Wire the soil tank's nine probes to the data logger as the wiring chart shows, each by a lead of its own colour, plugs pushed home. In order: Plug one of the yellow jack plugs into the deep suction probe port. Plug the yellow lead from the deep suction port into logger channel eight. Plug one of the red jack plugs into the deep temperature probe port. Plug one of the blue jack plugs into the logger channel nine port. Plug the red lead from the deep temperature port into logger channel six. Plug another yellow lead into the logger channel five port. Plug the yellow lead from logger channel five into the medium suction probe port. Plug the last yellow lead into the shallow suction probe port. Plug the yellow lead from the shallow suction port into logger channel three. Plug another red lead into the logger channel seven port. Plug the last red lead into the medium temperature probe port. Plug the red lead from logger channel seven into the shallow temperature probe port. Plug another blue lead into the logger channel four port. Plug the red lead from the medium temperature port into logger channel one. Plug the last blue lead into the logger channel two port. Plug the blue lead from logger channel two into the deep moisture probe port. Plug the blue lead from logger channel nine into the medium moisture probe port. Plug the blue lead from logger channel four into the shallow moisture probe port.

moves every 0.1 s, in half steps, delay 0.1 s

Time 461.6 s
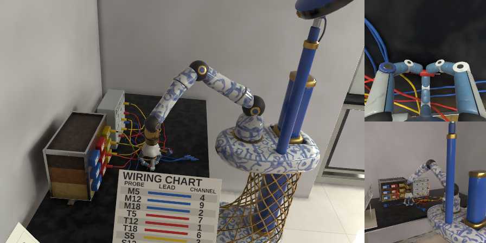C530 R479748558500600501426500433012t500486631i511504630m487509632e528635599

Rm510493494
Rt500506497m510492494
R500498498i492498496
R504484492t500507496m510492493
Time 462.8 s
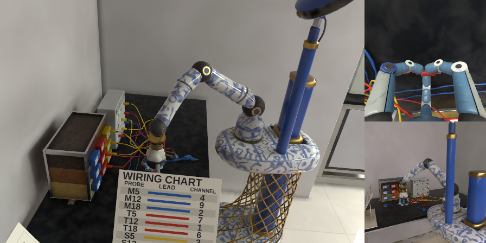C530 R486742540500600501429501430010t500487631i510502630m488510632e531632589

R522498440498494500500e502510468
R522498446500494500500
R518496456500496500500
R510498474
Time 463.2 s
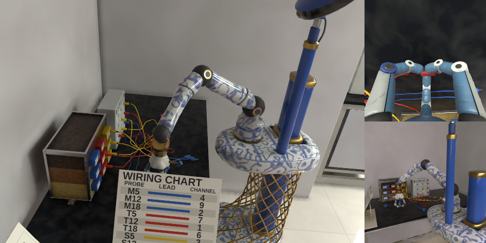C530 R491742527500600501432501427010t500487631i510502630m488510632e531634581

hold
R500500498
hold
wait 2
R504498486
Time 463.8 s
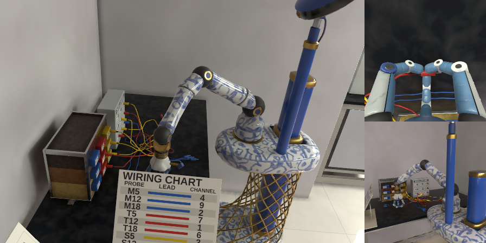C530 R492742526500600500432500427010t500487631i510502630m488510632e531635581

R508496472
R510496464
R510496464
R510496464
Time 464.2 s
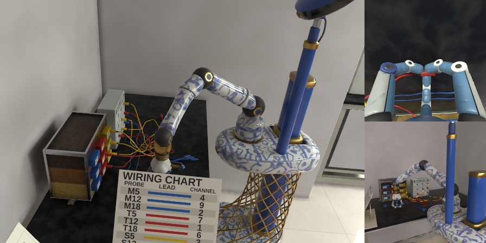C530 R493741521500600500432501427010t500487631i510502630m488511632e532635577

R510496464498500502500
R510496464
R508498468
R504498480t500505498i493503497
